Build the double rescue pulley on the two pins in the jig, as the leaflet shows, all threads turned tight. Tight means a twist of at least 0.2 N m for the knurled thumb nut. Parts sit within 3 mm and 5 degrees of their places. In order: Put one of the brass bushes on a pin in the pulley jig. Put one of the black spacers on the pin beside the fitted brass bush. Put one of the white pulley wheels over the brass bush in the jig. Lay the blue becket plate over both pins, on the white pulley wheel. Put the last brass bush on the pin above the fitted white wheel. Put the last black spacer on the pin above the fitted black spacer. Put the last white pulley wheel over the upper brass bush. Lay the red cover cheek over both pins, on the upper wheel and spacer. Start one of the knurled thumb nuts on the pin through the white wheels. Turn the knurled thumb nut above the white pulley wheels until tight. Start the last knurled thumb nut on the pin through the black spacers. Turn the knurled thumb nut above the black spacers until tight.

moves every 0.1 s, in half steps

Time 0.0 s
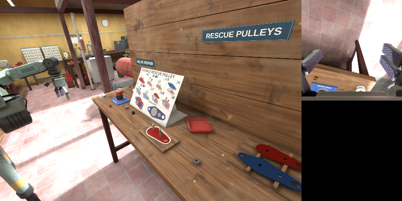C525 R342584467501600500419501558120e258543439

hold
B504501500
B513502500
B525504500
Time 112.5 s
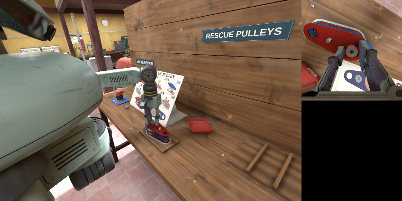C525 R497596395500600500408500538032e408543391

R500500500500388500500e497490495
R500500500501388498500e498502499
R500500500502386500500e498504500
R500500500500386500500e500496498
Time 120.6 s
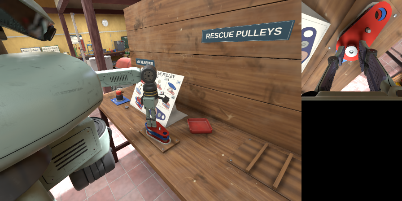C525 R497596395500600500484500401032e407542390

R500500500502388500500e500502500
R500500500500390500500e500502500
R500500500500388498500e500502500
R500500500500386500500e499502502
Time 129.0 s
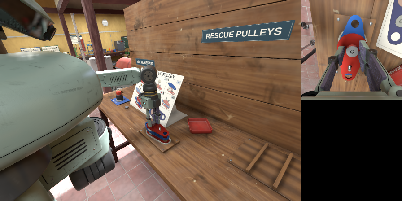C525 R497596394500600500565500576032e407542390

R500500500500396500500
R500500500500434500500
R500500500500476500500
hold
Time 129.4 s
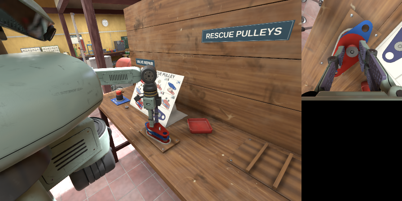C525 R497596395500600500530501595032e407537387

R500500500500500500481
hold
hold
hold
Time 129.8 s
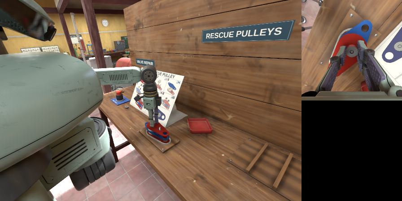C525 R497596395500600500530500595024e407537387

hold
hold
hold
hold
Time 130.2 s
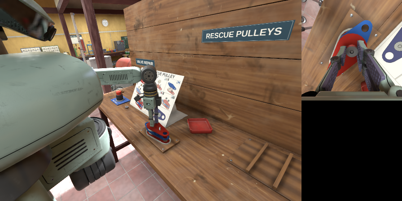C525 R497596395500600500530501595024e407537387

R500500500500546500500
R500500500500592500500e501552527
R500500500500612500500
R500500500500614500500
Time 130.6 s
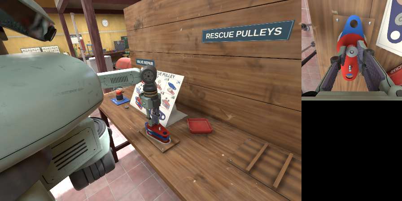C525 R497596395500600500581500558024e408545391

R500500500500612500500
R500500500498612500500e503526512
R500500500498612500500e499510504
R500500498500612500500e500496498
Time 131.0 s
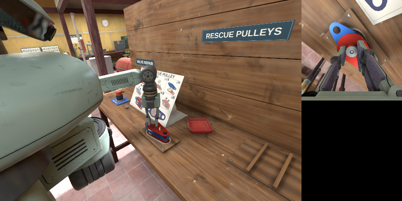C525 R497596395500600500598500480024e408552394

R500500498500614500500e499492496
R500500498498614500500e500500500
R500500498499612502500e502500501
R500500498500612502500e503504503
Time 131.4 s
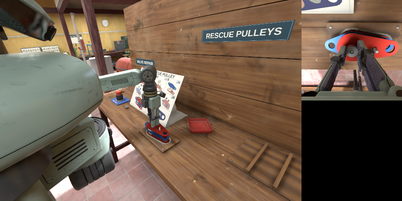C525 R497596395500600500551500414024e408551394

R500500498500612500500e501494498
R500500498499612502500e503504503
R500500498499614502500e502500501
R500500498499612502500e500498500
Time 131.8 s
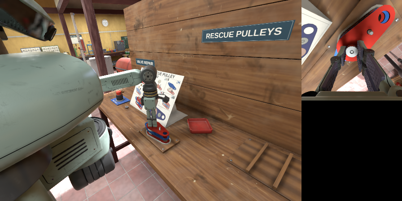C525 R497596395500600500472500404024e408552394

R500500498500614500500e499492496
R500500498498614500500e502502501
R500500498499614502500e502498501
R500500498500614502500e500494498
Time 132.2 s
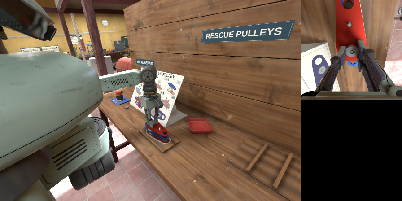C525 R497596395501600500410501457024e408552394

R500500498500614502500e500500500
R500500500499610502500e500500502
R500500500499610502500e503502503
R500500500500612502500e502494500
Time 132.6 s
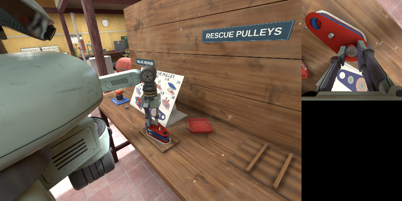C525 R497596395501600500407501536024e408552394

R500500500500612502500e503504503
R500500500500612502500e502500501
R500500500500614502500e503508505
R500500500500606502510
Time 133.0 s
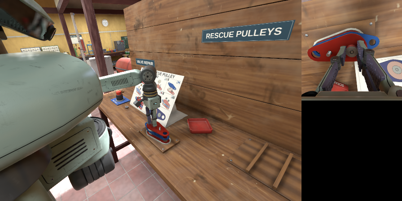C525 R497597395500600500464501593023e408553395

R500500500500566502508
hold
R500498500500504500500
R500500500
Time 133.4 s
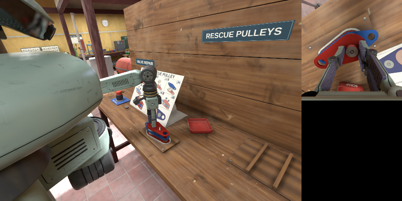C525 R497596395500600500483500599032e409556396

hold
hold
hold
R500500500500454500500
R500500500500408500500e491452480
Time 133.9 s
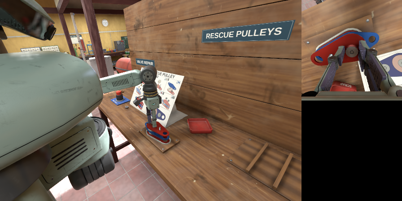C525 R497597395500600500461500592032e409555396

R500500500500390500500
R498498500502388500500
R500500500500386500500
R500500500500388500500e497472486
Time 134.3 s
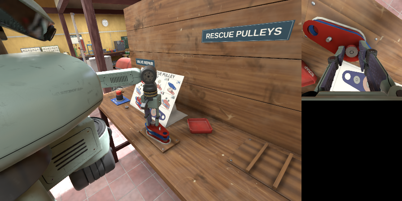C525 R497597395500600500406500534032e407543390

R500500500500390500500e499488494
R500500500501388498500e498500499
R500500500502388500500e499506502
R500500500500388500500e500500500
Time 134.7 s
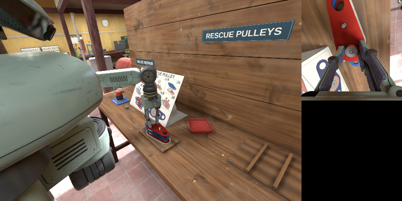C525 R497597395500600500412500453032e407542390

R500500500500390498500e500506502
R500498500500388500500e498500500
R500500500500386500500e500500500
R500500500502388500500e500504502
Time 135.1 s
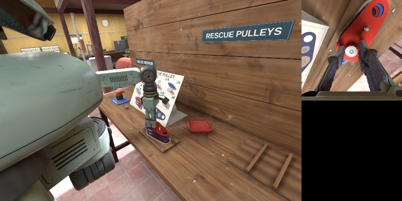C525 R497597395500600500474500403032e407542390

R500500500502388500500e500498498
R500500500500388500500e500502502
R500500500500388500500e500500500
R500500500500388500500e500500500
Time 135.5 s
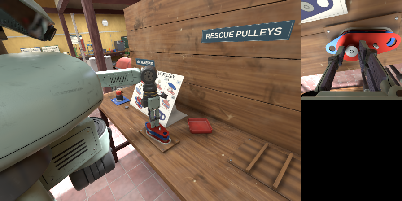C525 R497596395500600500554500416032e407543390

R500500500500388500500e498502500
R500500500502390500500e500498500
R500500500502388500500e499504502
R500500500500386500500e500500500
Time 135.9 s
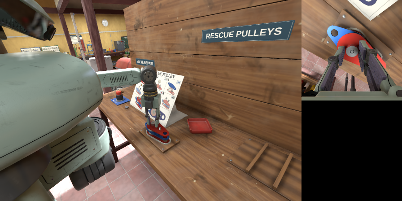C525 R497596395500600500598500482032e407543390

R500500500500386498500e500502500
R500500500500390500500e500504502
R500500500500388500500e500496498
R500500500500388500500e499494496
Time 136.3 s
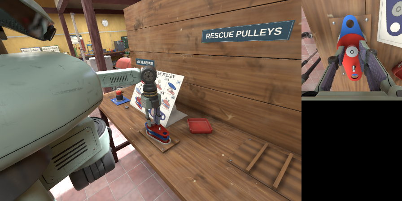C525 R497596395500600500580500560032e407543390

R500500500502390500500e499490494
R500500500502394500500
R500500500500434500500
R500500500500476500500
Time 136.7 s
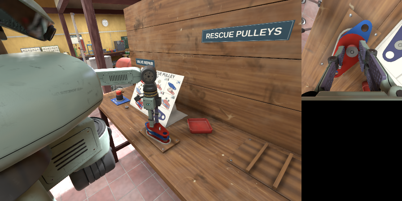C525 R497596394500600500532500595032e407538388

R500500500
R500500500500500500481
hold
hold
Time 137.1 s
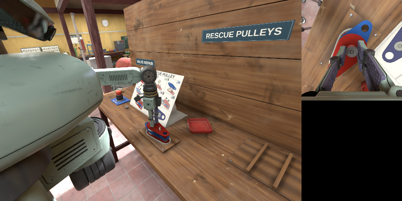C525 R497596395500600500531500595025e407538387

hold
hold
hold
hold
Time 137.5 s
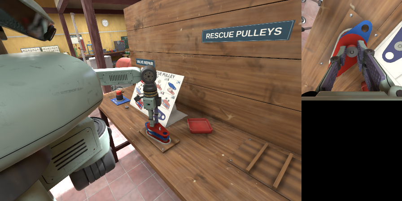C525 R497596395500600500531500595024e407538387

hold
R500500500500546500500e500530516
R500500500500594500500
R500500500498610500500
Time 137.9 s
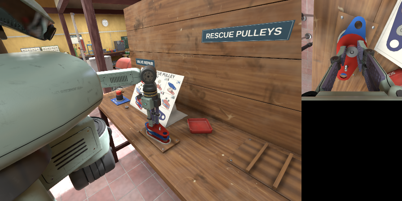C525 R497596395500600500569500573024e407543390

R500500500498612500500
R500500500500612500500
R500500498500612500500e504522509
R501500498499612502500e502498501
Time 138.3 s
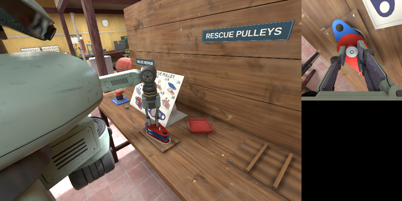C525 R497597395500600500600500498024e408552394

R500500498499612502500e502500501
R500500498500614502500e502496500
R500500498500614502500e502500501
R500500498499610502500e500492498
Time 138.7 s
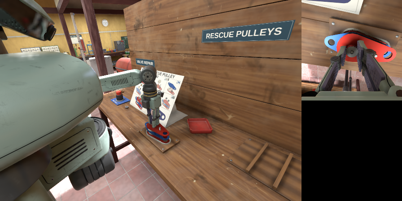C525 R497597395500600500566500425024e408552394

R500500498499614502500e503502503
R500500498500612502500e500498500
R500500498500612502500e500498500
R498500499500614502500e500496498
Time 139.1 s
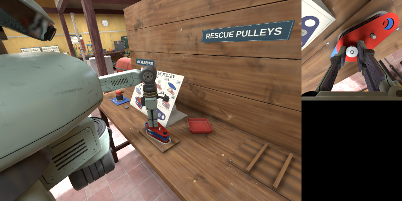C525 R497597395500600500489500401024e408552394

R498500500499614502500e500502502
R498500500499612502500e498500500
R498500499500612502500e500494498
R498500499500614502500e500500500
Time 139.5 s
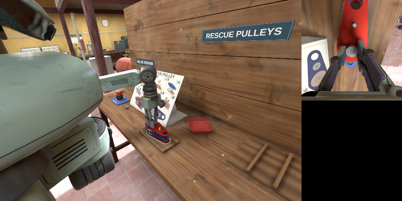C525 R497597394501600501418501442024e408552394

R498500500499614502500e500498500
R500500500499612502500e503504503
R498500500500614502500e500494498
R500500498500616502500e500502502
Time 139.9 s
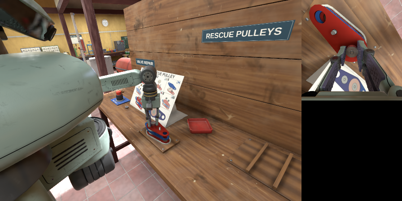C525 R497597394500600500402500519024e408552394

R498500500500616502500e500498500
R499500502500618500500e501512504
R500500500498608500500e500496498
R500500498498570500500
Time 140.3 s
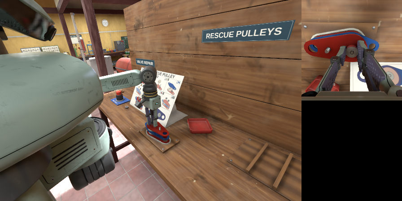C525 R497597395500600500444500583024e408552394

R500498498500526500500e499490496
R500498500
hold
R500498500500502500510
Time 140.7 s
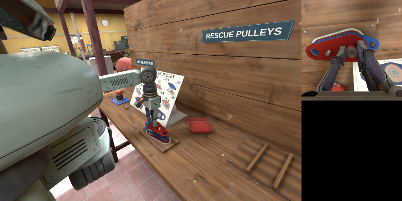C525 R497597395500600500448500585024e408551394

R500498500500502500508
hold
hold
R500500500500492500500
